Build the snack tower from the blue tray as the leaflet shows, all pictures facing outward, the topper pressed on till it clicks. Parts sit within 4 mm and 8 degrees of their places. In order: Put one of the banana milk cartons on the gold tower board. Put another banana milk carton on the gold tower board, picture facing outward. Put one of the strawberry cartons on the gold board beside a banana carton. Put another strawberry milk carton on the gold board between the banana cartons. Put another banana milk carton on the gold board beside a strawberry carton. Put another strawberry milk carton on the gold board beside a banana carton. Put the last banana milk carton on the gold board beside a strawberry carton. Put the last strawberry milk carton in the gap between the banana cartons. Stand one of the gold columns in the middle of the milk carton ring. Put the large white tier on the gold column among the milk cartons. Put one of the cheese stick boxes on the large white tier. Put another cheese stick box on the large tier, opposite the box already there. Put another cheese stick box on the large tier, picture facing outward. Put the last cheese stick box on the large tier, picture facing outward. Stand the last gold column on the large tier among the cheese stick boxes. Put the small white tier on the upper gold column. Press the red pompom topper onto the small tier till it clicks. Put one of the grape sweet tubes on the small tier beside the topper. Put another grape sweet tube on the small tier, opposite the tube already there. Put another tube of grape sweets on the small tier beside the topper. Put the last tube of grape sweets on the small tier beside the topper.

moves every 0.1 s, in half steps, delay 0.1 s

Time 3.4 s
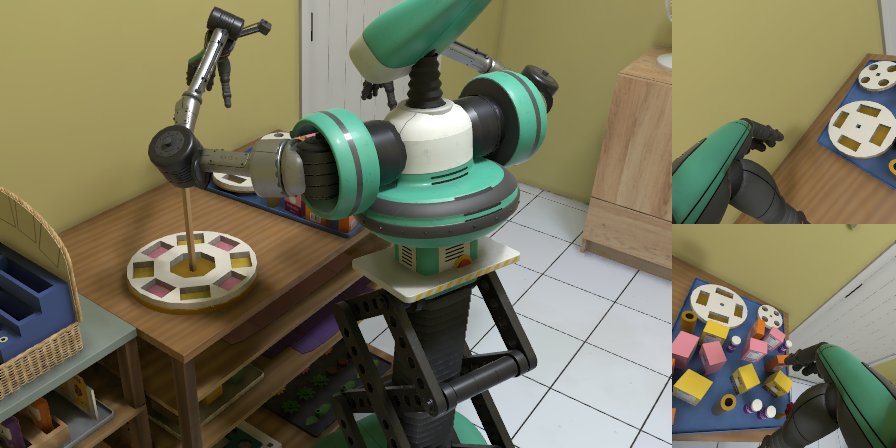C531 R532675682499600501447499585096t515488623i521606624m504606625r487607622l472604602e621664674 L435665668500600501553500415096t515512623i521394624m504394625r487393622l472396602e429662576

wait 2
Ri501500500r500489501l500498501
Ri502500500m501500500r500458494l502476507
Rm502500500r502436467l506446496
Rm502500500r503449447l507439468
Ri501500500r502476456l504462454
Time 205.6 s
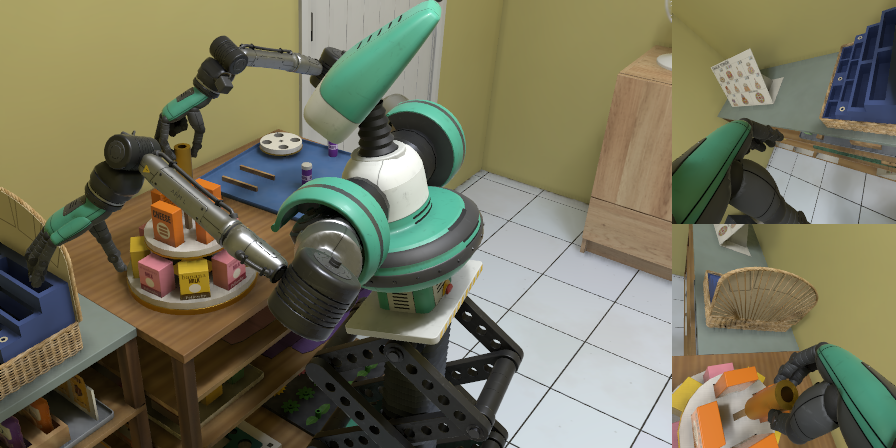C531 R425673604499600498402498480025t514527624i524568625m506567625r490543556l478542551e504654670 L404667490500600500599500515096t515512623i521394624m504394625r487393622l472396602e495648448

R500566500e505526511
R500568500e503528509
R501566499e505524509
R503564500e505524509
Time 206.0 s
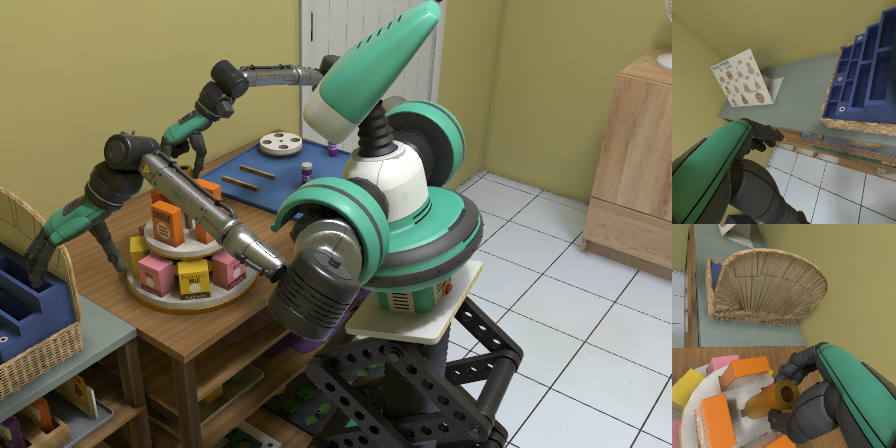C531 R425686604499600497402498480025t514527624i524568625m506567625r490543556l478542551e505659672 L404667491500600500599500515096t515512623i521394624m504394625r487393622l472396602e495648448

R501548501e503522506
R501532501
R500514500t503510497i498492498m501496499
hold
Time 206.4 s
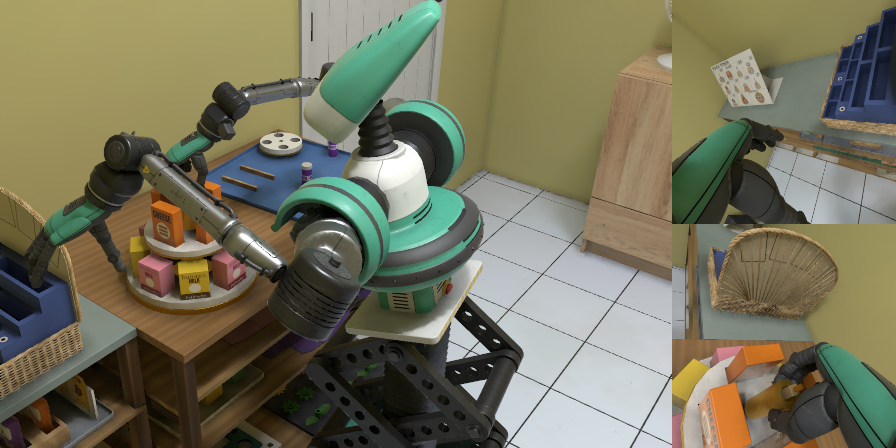C531 R425696604499600497402498480025t514528624i524569625m506567625r490543556l478542551e506663673 L404667491500600500599500515096t515512623i521394624m504394625r487393622l472396602e495648448

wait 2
Rt501508499i499494499m500497500
Rt500503500i500498500m500499500
Rt500499500i500501500m500501500
Ri500501500m500502500
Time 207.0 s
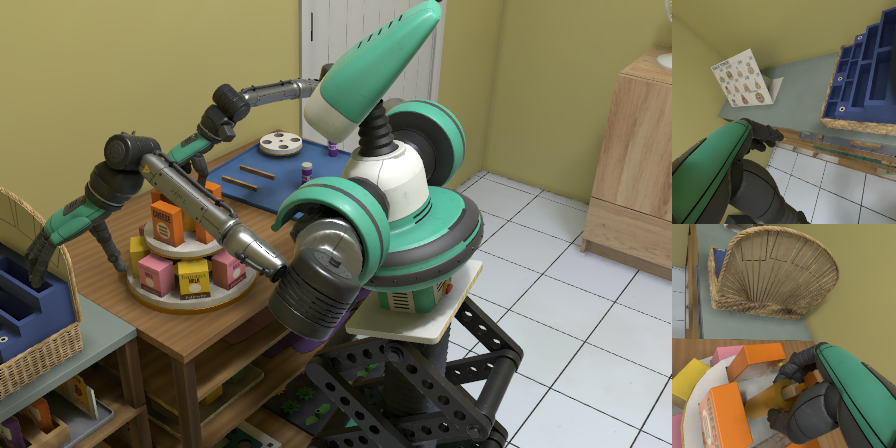C531 R425697604499600497402498480026t515527624i524569625m506568625r490543556l478542551e506663673 L404667490500600500599500515096t515512623i521394624m504394625r487393622l472396602e495648448

Rt500498500i500502500m500502500
Rt500498500i500502500m500503500
Rt500496500i500504500m500503500
Rt500496500i500502500m500503500r500499502l500499501
Rr500498504l501498503
Rt500498500r500497505l501498506
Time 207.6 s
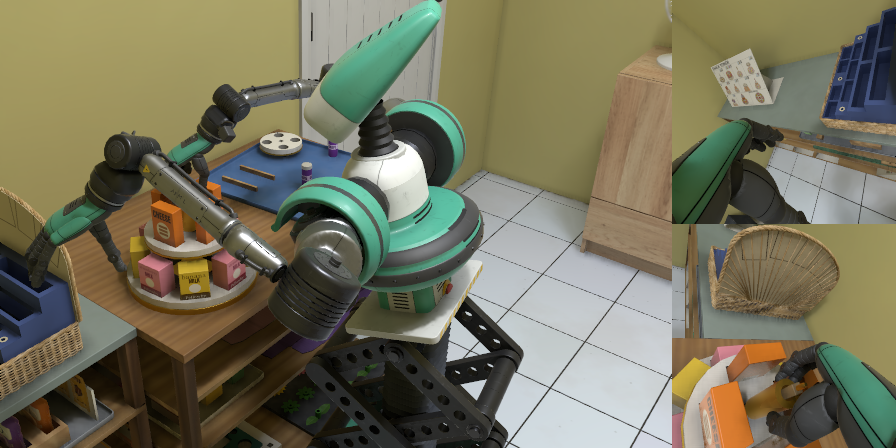C531 R425697604499600497402498480035t515523624i524574625m506572625r490543556l478542551e506663673 L404667491500600500599500515096t515512623i521394624m504394625r487393622l472396602e495648448

R500494500t500497500i500502500m500503500r500499506l500500504
R501472501t500495500i500504500m500505500l500500502
R501448507500502500500t500497500i500502500m500503500r500501503l500500502
R501434527501508499500t500493500i499506500m500506500r500500502
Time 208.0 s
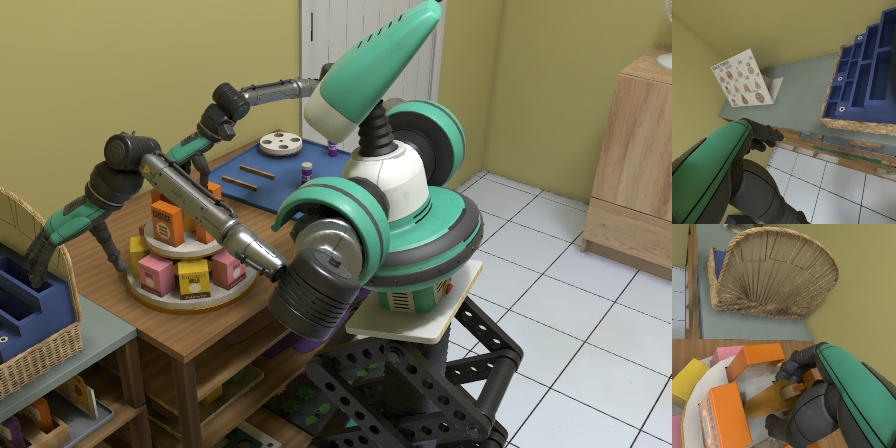C531 R425695604499600497402498480041t515519624i524575625m506575625r490541563l478540556e506663673 L404667491500600500599500515096t515512623i521394624m504394625r487393622l472396602e495648448

R501438551501514499500t500489500i499511500m500510500r500500502
R504470579500520500500t500484500i500516500m500515500l500500501
R506506599500524500500t500482500i500517500m500517500r500499501e551504534
R508526608500526500500t501483500i500517500m500518500r500499501l501500501e554512534
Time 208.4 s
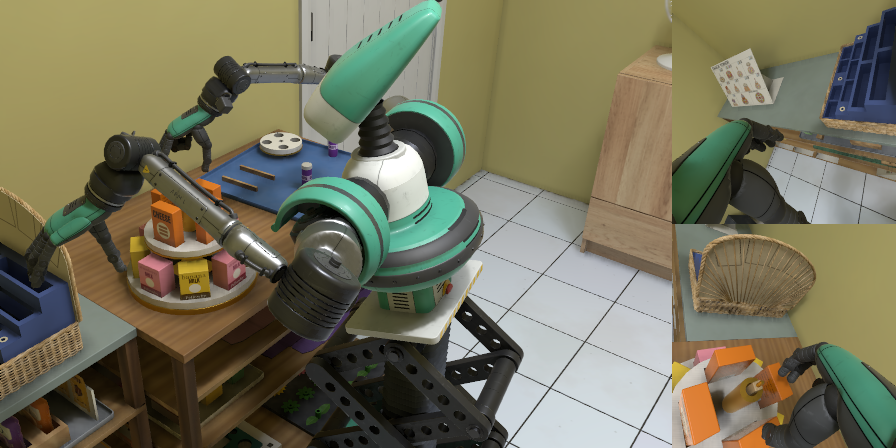C531 R425684613499600498401499489063t515508624i523587626m507586625r490541565l478540558e510659675 L404667490500600501599500515096t515512623i521394624m504394625r487393622l472396602e495648448

R511528608500528500500t501487499i500510500m500514500e554516531
R514530605501528499500i500505500m500508500l501499501e554516528
R518532604501528499500t500497499i500502499e553516524
R521530604501528499500e553516521
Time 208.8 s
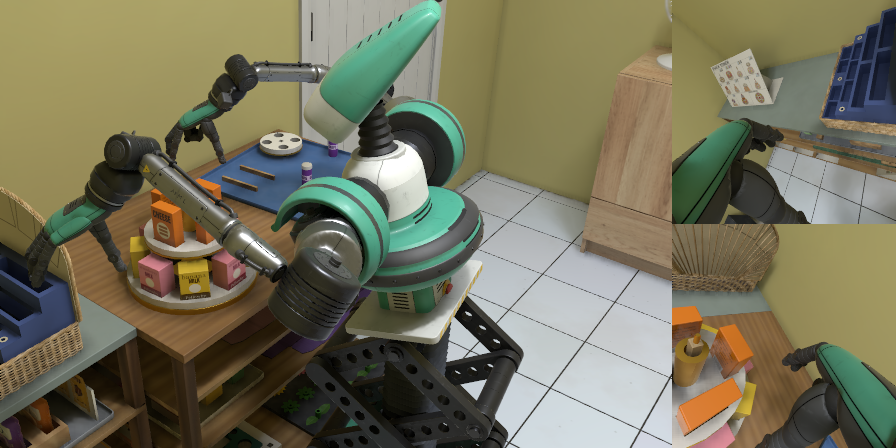C531 R427690636499600498400499508096t515490624i524603625m507605625r490540566l479540559e521662682 L404667491500600500599500515096t515512623i521394624m504394625r487393622l472396602e495648448

R523528605500528500500e557514520
R523526605500528500500
R524526604501528499500
R527526604503528500500
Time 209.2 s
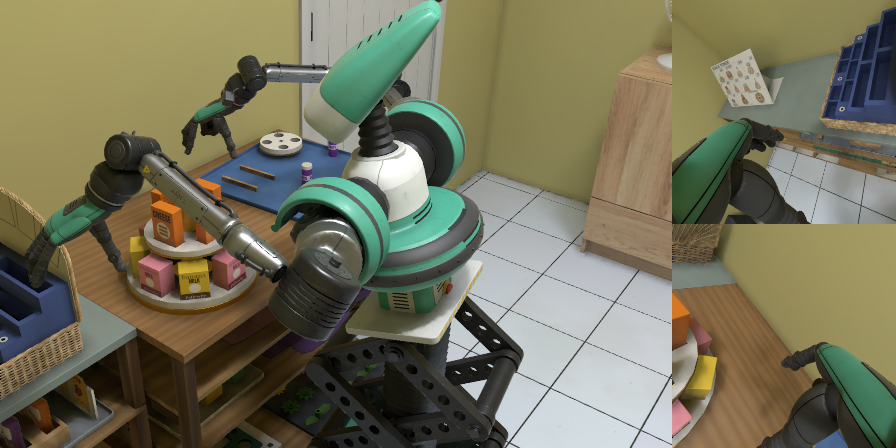C531 R432696657498600498404499528096t515489623i523600626m507605625r490540566l479539560e532665686 L404667491500600500599500515096t515512623i521394624m504394625r487393622l472396602e495648448

R530526601503528500500
R531524603501528499500
R531524603501528499500e540504504
R533524601500528500500
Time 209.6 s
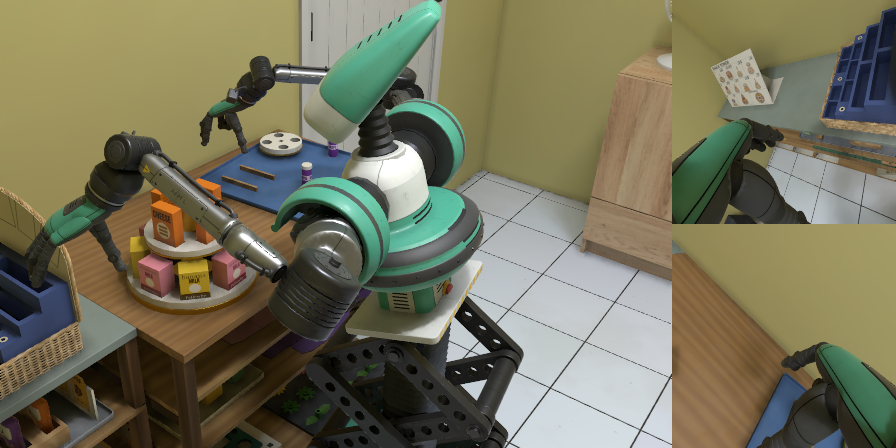C531 R437701679498600499412499547096t515489623i523600626m507605625r490540566l479539560e542668688 L404667490500600500599500515096t515512623i521394624m504394625r487393622l472396602e495648448

R533524601500528500500
R536526601501528499500
R536526601503528500500
R536524601503528500500
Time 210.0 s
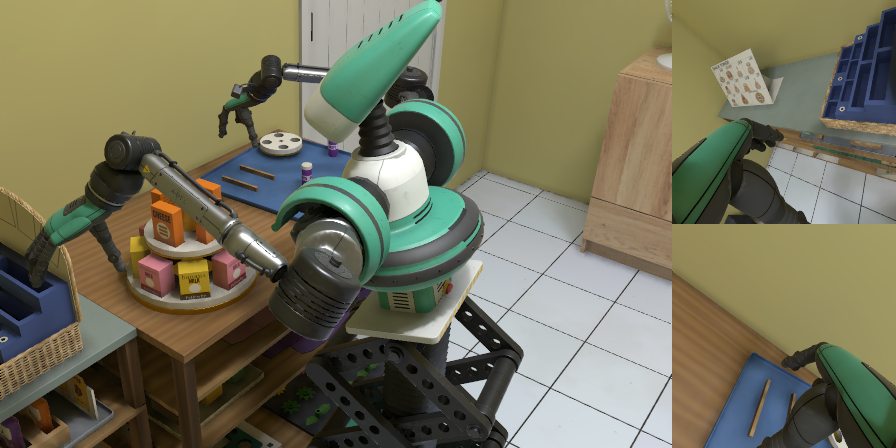C531 R444707700499600499423500563096t515489623i523600626m507605625r490540566l479539560e549670689 L404667490500600500599500515096t515512623i521394624m504394625r487393622l472396602e495648448

R536524601500528500500
R534526600500528500500e508500500
R534528600501528499500
R536526601503528500500
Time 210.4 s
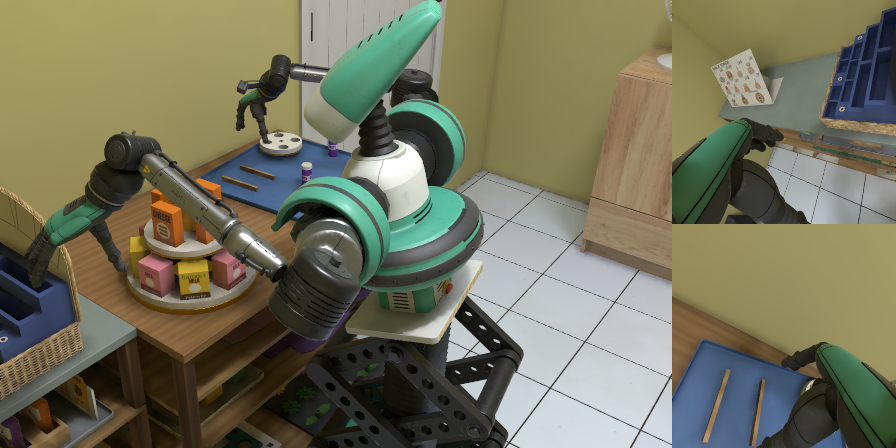C531 R451712721498600499437500577096t515489623i523600626m507605625r490540566l479539560e552671689 L404667491500600500599500515096t515512623i521394624m504394625r487393622l472396602e495648448

R534528600503528500500
R534530600501528499500
R531532600501528499500
R531534600501528499500
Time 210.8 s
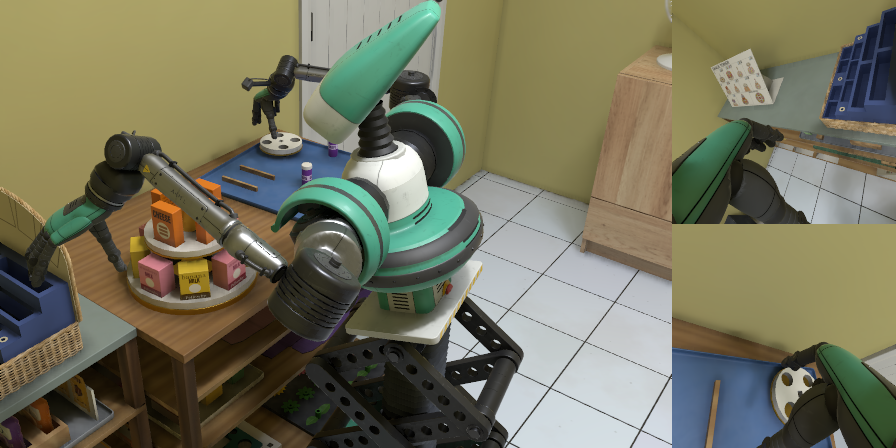C531 R458718742499600500453500588096t515489623i523600626m507605625r490540566l479539560e550672689 L404667490500600500599500515096t515512623i521394624m504394625r487393622l472396602e495648448

R530538598503526500500e456506497
R526538591503524500500
R521540580503522500500
R513548554501516501500
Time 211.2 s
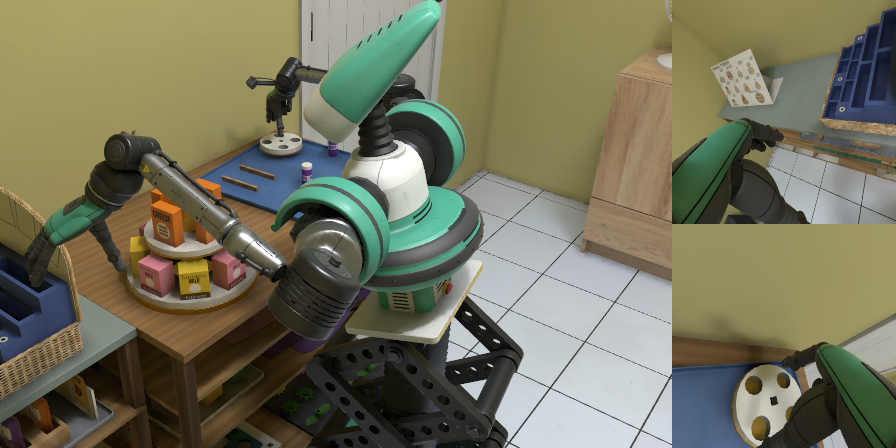C531 R464725762499600500471500596096t515489623i523600626m507605625r490540566l479539560e541674688 L404667491500600500599500515096t515512623i521394624m504394625r487393622l472396602e495648448

R506546530503508500500
R503530511
R500510503 L501498499
hold
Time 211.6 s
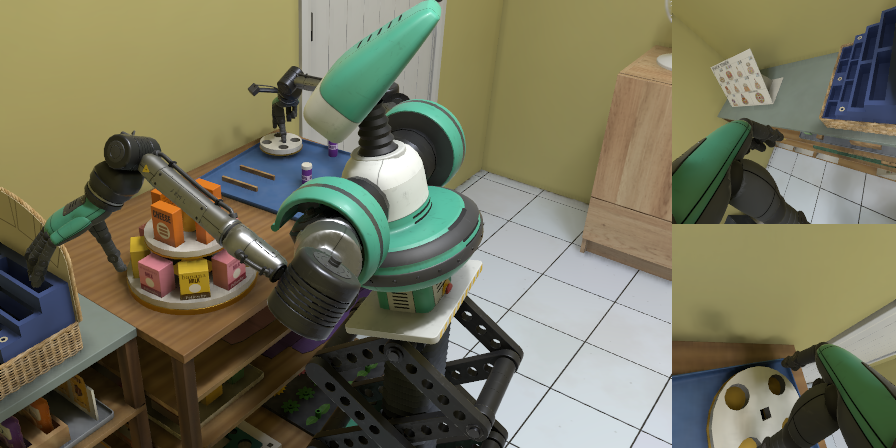C531 R466734770500600500478500598096t515489623i523600626m507605625r490540566l479539560e533678686 L404667491500600500599500515096t515512623i521394624m504394625r487393622l472396602e495648448

hold
hold
hold
R497512500499502501500
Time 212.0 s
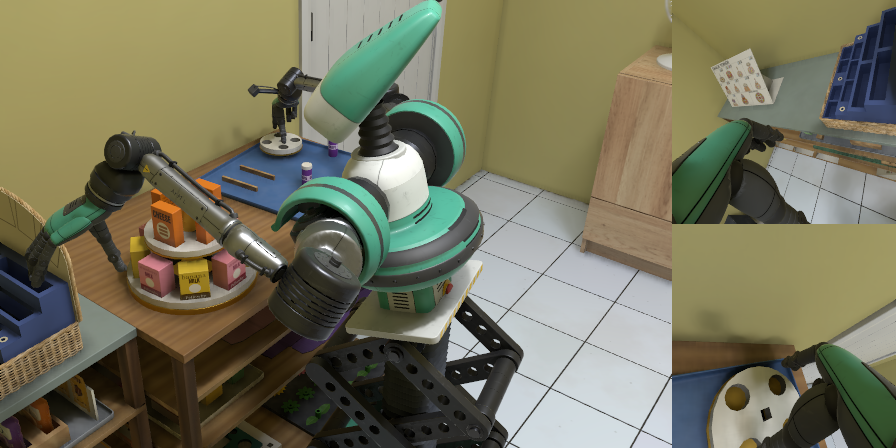C531 R465734770500600501478499598096t515489623i523600626m507605625r490540566l479539560e533678686 L404667490500600500599500515096t515512623i521394624m504394625r487393622l472396602e495648448

R497524500
R497530500
R500524500
R500514500
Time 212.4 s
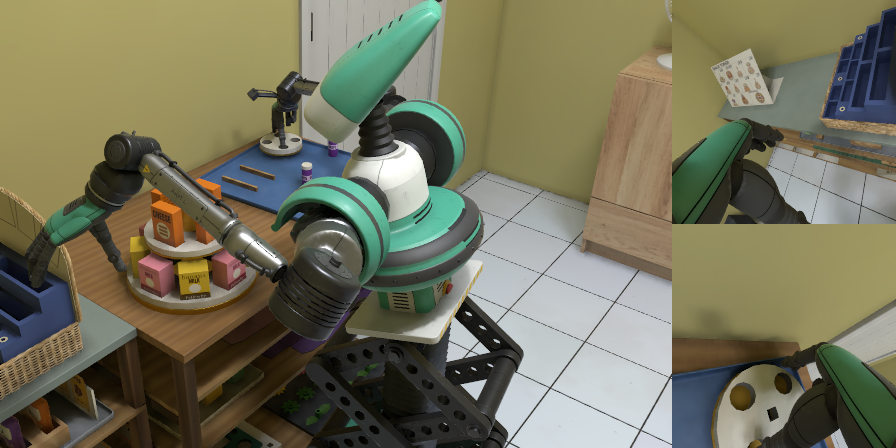C531 R465738770499600500479500598096t515489623i523601626m507605625r490540566l479539560e531680686 L404667490500600500599500515096t515512623i521394624m504394625r487393622l472396602e495648448

hold
hold
Rt500507502i500501500m500498500
Rt500509502i500495500m500492500
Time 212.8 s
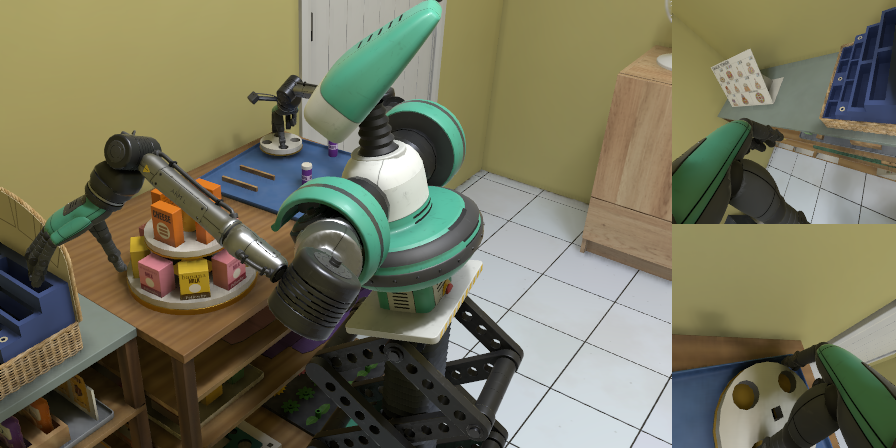C531 R465740770499600500479499598096t515489623i523601626m507605625r490540566l479539560e530680686 L404667490500600500599500515096t515512623i521394624m504394625r487393622l472396602e495648448

Rt500508501i500491500m500488500
Rt500503500m500490500
Rt500507501i500502500m500501500r500500499l500500499
Rt500517503i500501502m500501501r500500497l500500498
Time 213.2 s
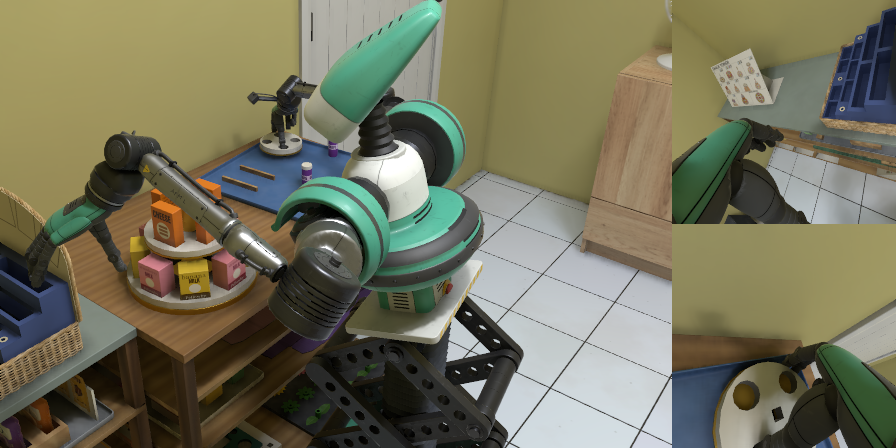C531 R465740770499600500479499598087t515493624i524595626m507595625r490540566l479539560e530680686 L404667490500600500599500515096t515512623i521394624m504394625r487393622l472396602e495648448

R501496499t500524503i499496502m500497501l501500497
R501478499t500518502i499490502m500492500r500500497
R499458496i499486503m500488500r500500497l501501497
R495440480500494500500i499486502r500500497
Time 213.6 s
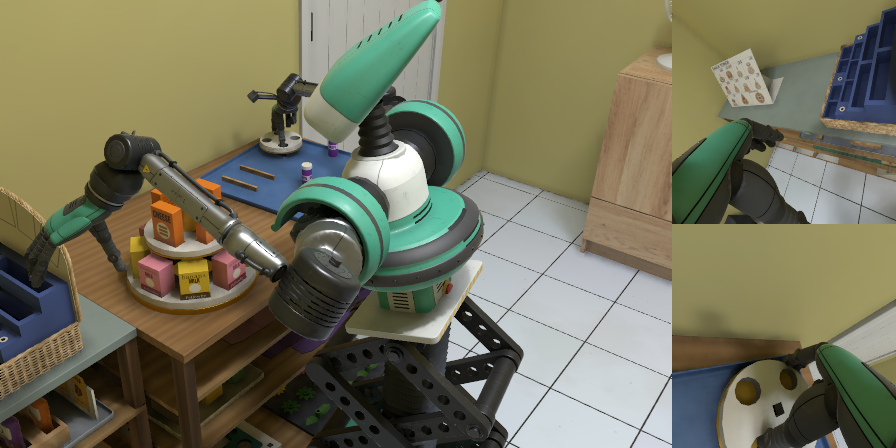C531 R465737770499600500479499598084t515500626i524600626m506599626r490540563l479539557e531680686 L404667491500600500599500515096t515512623i521394624m504394625r487393622l472396602e495648448

R488434456500488500500t501516501i499488502r500500497l500500498
R481434430500482500500m500491500r500500497l500500498e561470511
R475442410500476500500t501518501i499491501m500492500l500500498e561474509
R474450400497472500500e552480506
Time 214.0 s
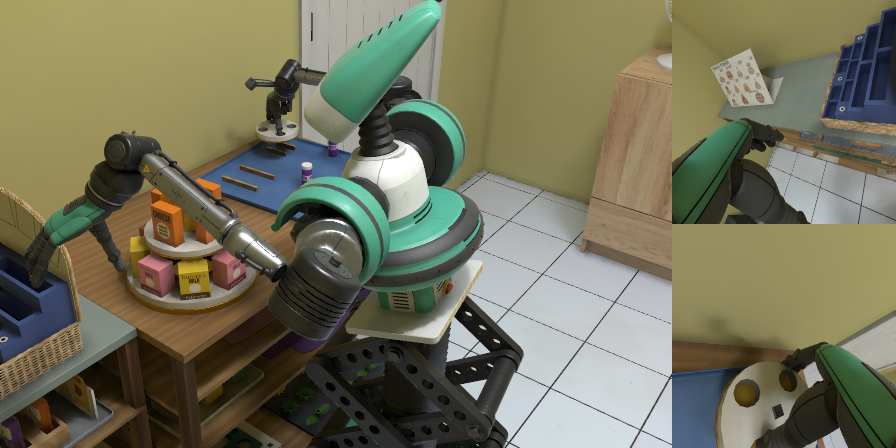C531 R462724760499600501470498595083t515499625i524597626m506597626r490540559l479540554e540675688 L404667490500600500599500515096t515512623i521394624m504394625r487393622l472396602e495648448

R473454396497472500500r500501498l500501498
R472456395497472500500
R470458396497472500500
R470460396497472500500r499501499l500501499
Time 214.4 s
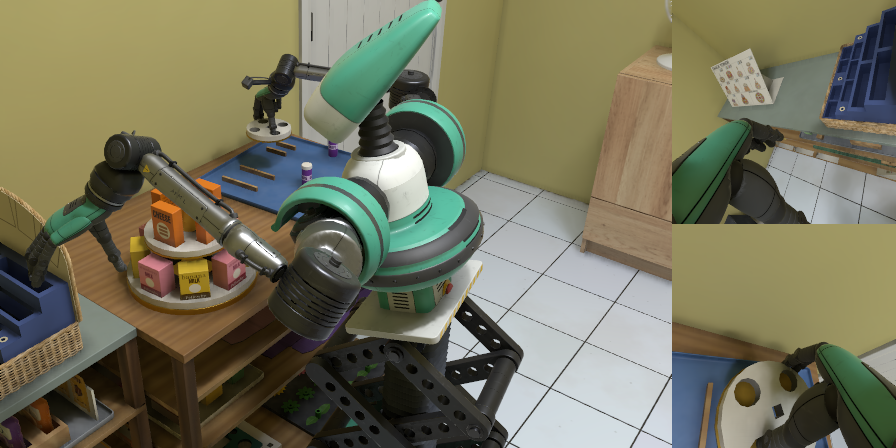C531 R457715739499600501452498588083t515499625i523597626m506597626r491540557l479541552e550672689 L404667490500600500599500515096t515512623i521394624m504394625r487393622l472396602e495648448

R470464393499472499500
R470464393499472499500
R470464393499470499500r500502499e497486500
R470464393497470500500
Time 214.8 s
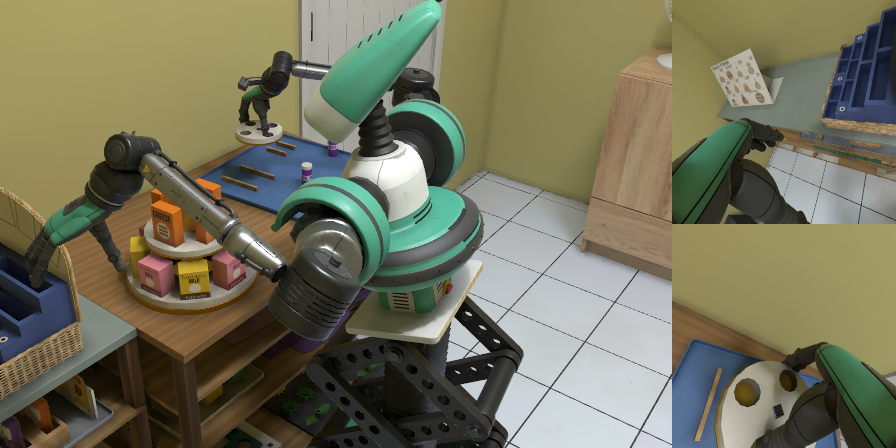C531 R451708717499600501436499577083t515499625i523597626m506597626r490541556l478541551e552671689 L404667490500600500599500515096t515512623i521394624m504394625r487393622l472396602e495648448

R469466392497470500500
R470466393497472500500
R470466393500472500500
R470466393500472500500
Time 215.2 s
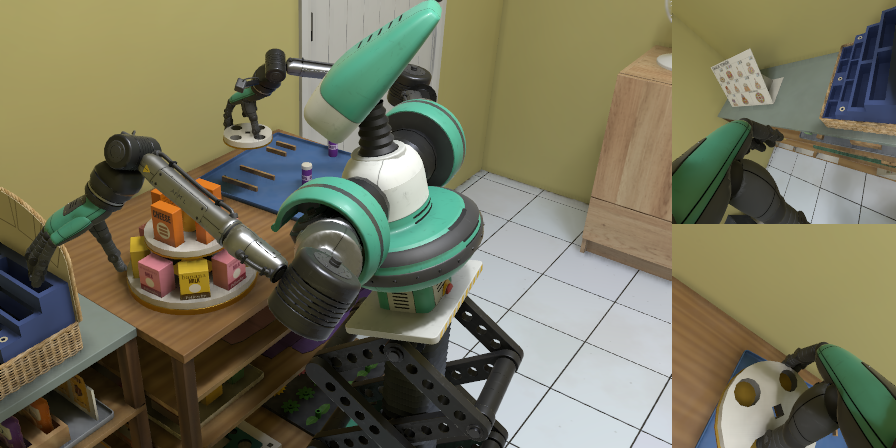C531 R445701695499600500421499562083t515499625i523597626m506597626r490543556l478541551e550668689 L404667490500600500599500515096t515512623i521394624m504394625r487393622l472396602e495648448

R470466393499472499500e465482498
R472466395499472499500e460480496
R472466395500470500500e456484495
R470468396499470501500e451486492
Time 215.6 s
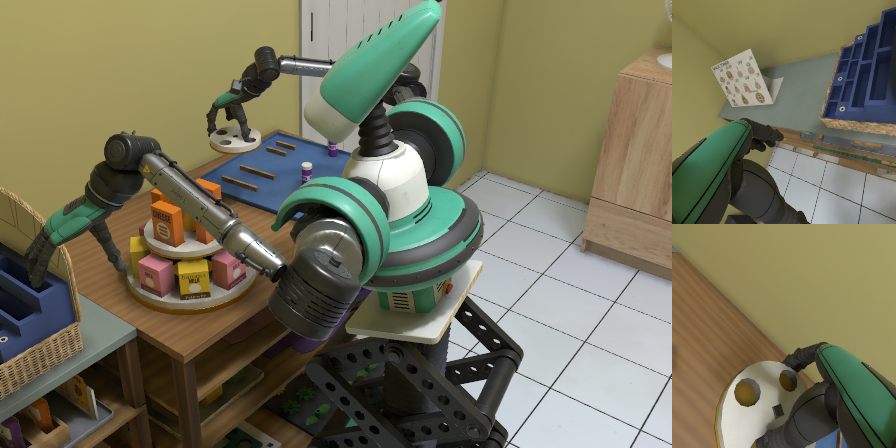C531 R440694673500600501411499545083t515499625i523597626m506597626r490543556l478541551e543665688 L404667490500600500599500515096t515512623i521394624m504394625r487393622l472396602e495648448

R470464396499472501500e448482489
R472464395497472500500e441480484
R472464395499472499500e438480481
R470464396500472500500e437478477
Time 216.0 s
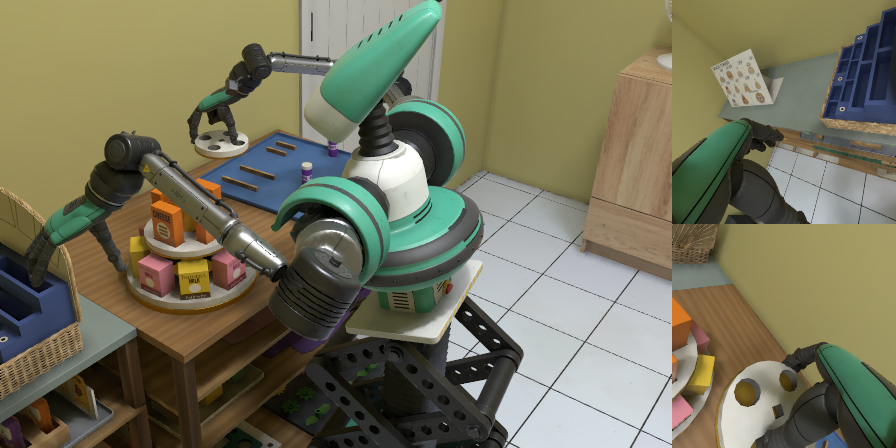C531 R434687651499600500403499525083t515499625i523597626m506597626r490543556l478541551e532662686 L404667490500600500599500515096t515512623i521394624m504394625r487393622l472396602e495648448

R470462396500472500500e438474473
R473460396499472501500
R473460396499472501500
R472468395499472501500
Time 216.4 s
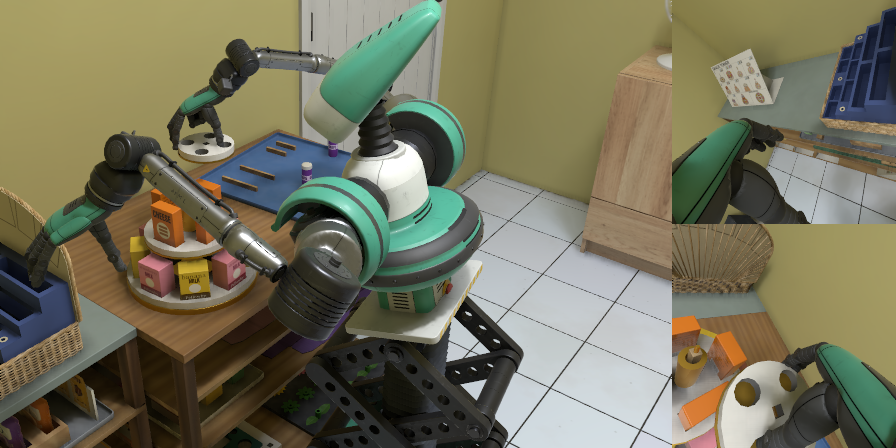C531 R428679630499600500400499506083t515499625i523597626m506597626r490543556l478541551e519657680 L404667490500600500599500515096t515512623i521394624m504394625r487393622l472396602e495648448

R470480396500472500500
R473492402500476500500e446486458
R478500416499478501500
R485512440499484501500
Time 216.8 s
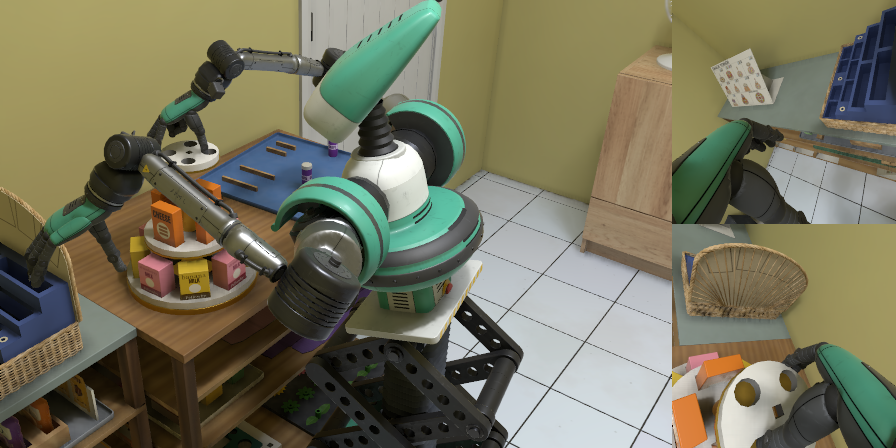C531 R422676609500600501401500487083t515499625i523597626m506597626r490543556l478541551e506654671 L404667490500600500599500515096t515512623i521394624m504394625r487393622l472396602e495648448

R491522464499490501500
R496516484
hold
hold
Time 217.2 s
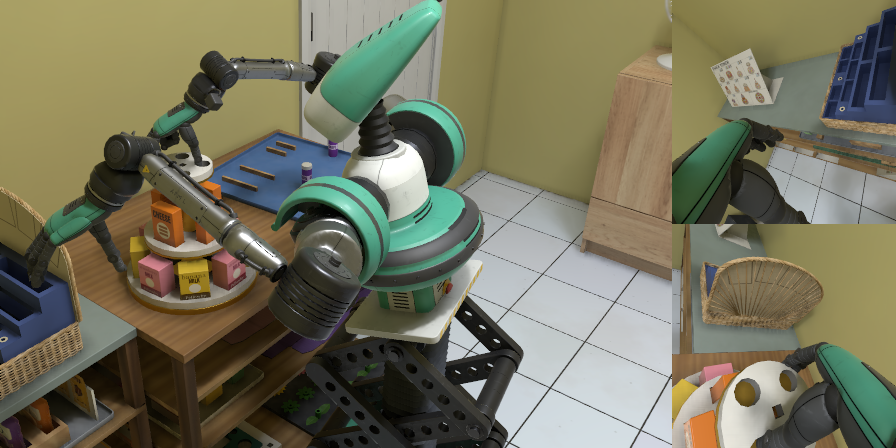C531 R421679602499600500402499481083t515499625i523597626m506597626r490543556l478541551e501655667 L404667491500600500599500515096t515512623i521394624m504394625r487393622l472396602e495648448

hold
R501506501501498499500
R501512501503496497500
R501520501503498497500
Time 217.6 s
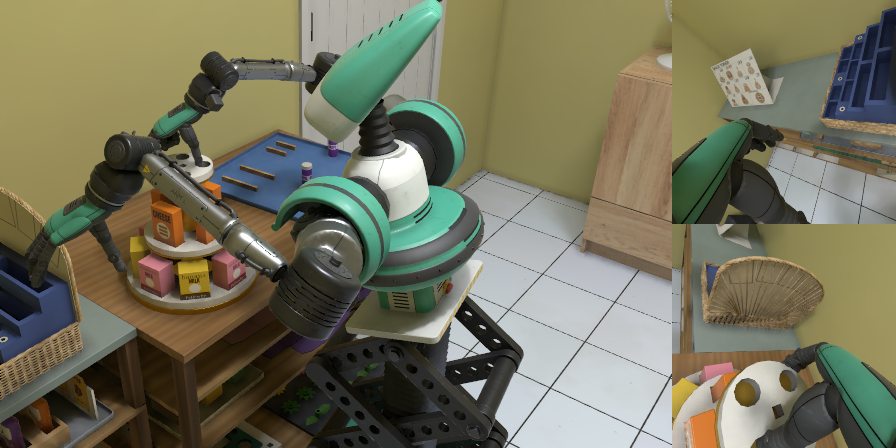C531 R421680602500600501402500480083t515499625i523597626m506597626r490543556l478541551e501655667 L404667490500600500599500515096t515512623i521394624m504394625r487393622l472396602e495648448

R503522500
R501520499
R500514500
R500510500
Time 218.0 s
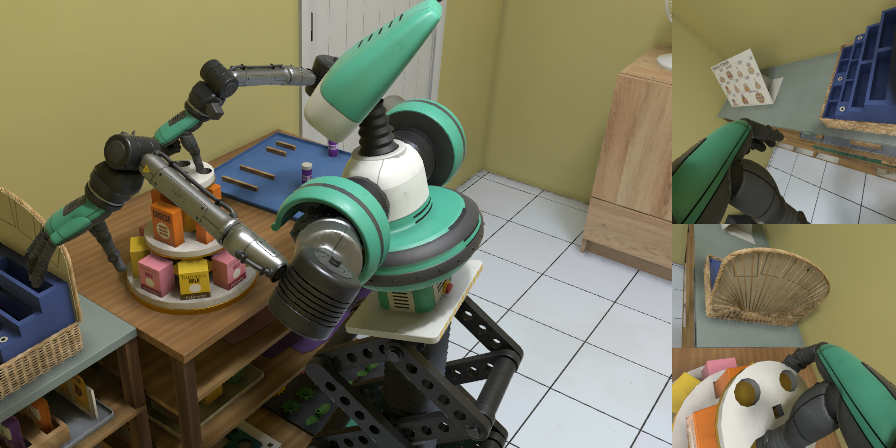C531 R421684602500600502402501480083t515499625i523597626m506597626r490543556l478541551e501657668 L404667490500600500599500515096t515512623i521394624m504394625r487393622l472396602e495648448

R500508500
R500508500
R500508500
hold
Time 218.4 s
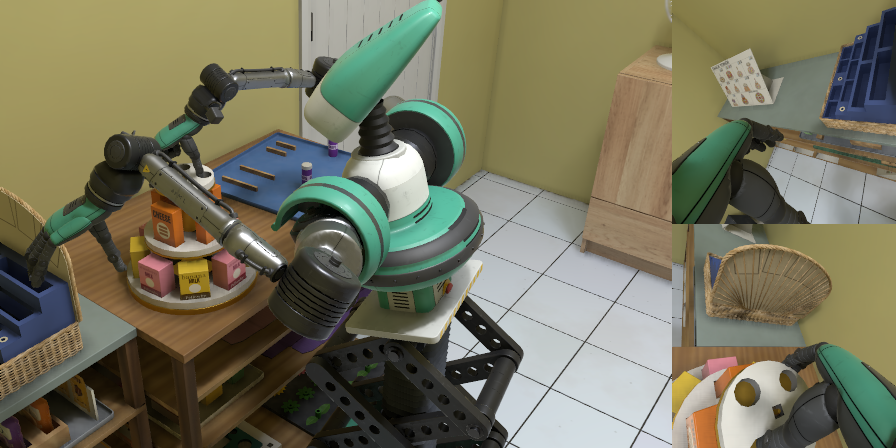C531 R421686602500600502402501480083t515499625i523597626m506597626r490543556l478541551e501658668 L404667490500600500599500515096t515512623i521394624m504394625r487393622l472396602e495648448

hold
hold
R501508499
R501514499
R500514500
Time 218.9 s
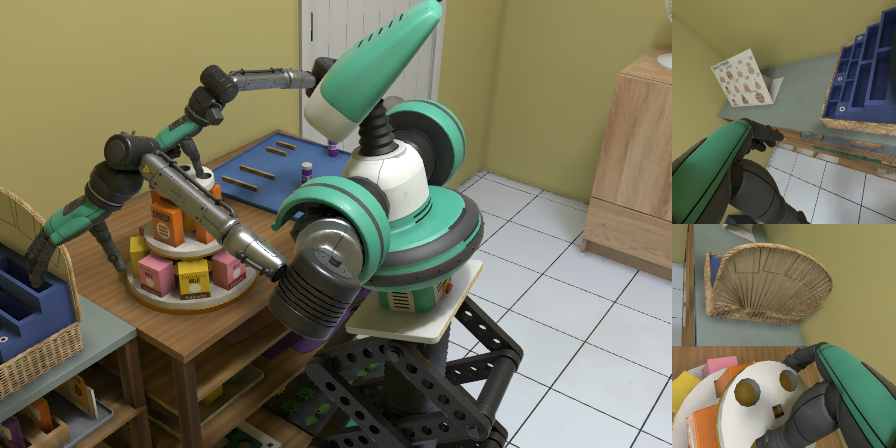C531 R421687602500600502402501480083t515499625i523597626m506597626r490543556l478541551e501658668 L404667490500600500599500515096t515512623i521394624m504394625r487393622l472396602e495648448

R500508500t500517501i499489502
hold
hold
hold
